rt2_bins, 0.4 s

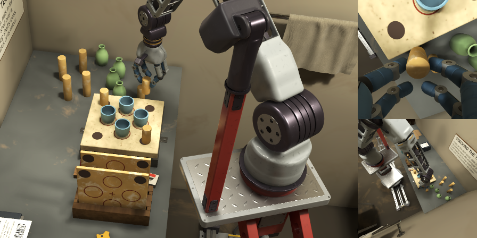R 749 192 898, 1 0 -100, 69 72 0, 24, tips 19 -19 147, 18 21 147, -18 13 145, -18 -14 145. Base. Camera -536 567 2054, 66 -26 -70, -27 -96 9

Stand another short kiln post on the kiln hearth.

0 93 128 119 128 128 128 236 128 127 128 128 129 128 128 130 128 128 126 128 128 128 128
